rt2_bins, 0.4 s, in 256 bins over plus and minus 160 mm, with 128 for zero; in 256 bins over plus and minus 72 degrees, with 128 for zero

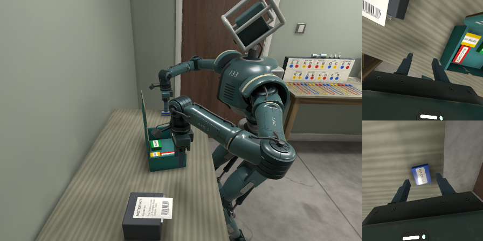R 401 -297 46, -1 0 -100, 0 -100 0, 66. L 371 316 138, 0 0 -100, 14 -99 0, 50. Base. Camera 431 915 635, -9 -87 -49, -100 9 2

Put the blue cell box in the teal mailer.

0 128 128 109 128 128 128 108 128 128 128 128 128 128 138 128 128 128
